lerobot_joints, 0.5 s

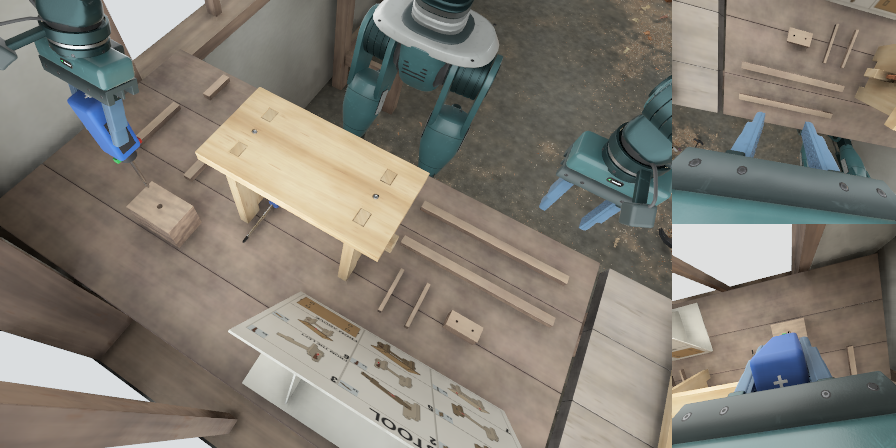R joints 107 26 -119 54 108 -69 24, 667 -252 299, 27 -1 -96, 0 -100 1, 42. L joints 89 74 -84 109 92 -95 34, 412 369 271, 0 0 -100, -1 -100 0, 50. Torso joints 477. Base. Camera 835 196 750, -42 -19 -89, -51 86 6
{"right_j1.pos": 107.0, "right_j2.pos": 25.8, "right_j3.pos": -118.5, "right_j4.pos": 53.7, "right_j5.pos": 108.0, "right_j6.pos": -68.6, "right_j7.pos": 24.3, "right_grip.pos": 38, "left_j1.pos": 89.3, "left_j2.pos": 74.4, "left_j3.pos": -84.3, "left_j4.pos": 108.7, "left_j5.pos": 91.5, "left_j6.pos": -94.5, "left_j7.pos": 33.8, "left_grip.pos": 46, "t1.pos": 477.4, "forward.pos": 0.0, "left.pos": 0.0, "turn_left.pos": 0.0}

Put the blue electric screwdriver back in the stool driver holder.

{"right_j1.pos": 103.5, "right_j2.pos": 25.6, "right_j3.pos": -119.6, "right_j4.pos": 52.7, "right_j5.pos": 107.7, "right_j6.pos": -64.9, "right_j7.pos": 24.3, "right_grip.pos": 29, "left_j1.pos": 89.4, "left_j2.pos": 74.5, "left_j3.pos": -84.3, "left_j4.pos": 108.8, "left_j5.pos": 91.6, "left_j6.pos": -94.6, "left_j7.pos": 33.8, "left_grip.pos": 46, "t1.pos": 477.2, "forward.pos": -0.1, "left.pos": 0.0, "turn_left.pos": 0.0}
